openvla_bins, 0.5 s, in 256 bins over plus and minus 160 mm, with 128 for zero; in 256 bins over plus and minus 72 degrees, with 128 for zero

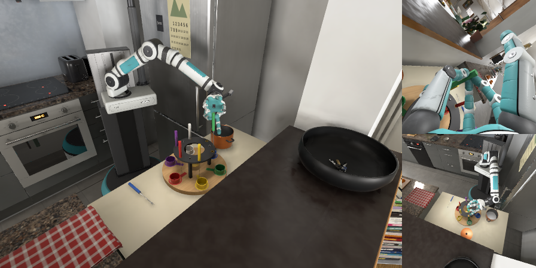R 54 -80 974, -10 62 -78, -100 -4 9, 9, tips 0 -13 146, 90 -29 145, 7 10 145, -7 10 146, -89 -29 145. Base. Camera 809, 0 -83 -55

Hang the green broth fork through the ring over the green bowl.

131 132 131 126 126 130 0 128 128 128 128 128 128 128 128 128 128 128 128 128 128 128 128 128 128
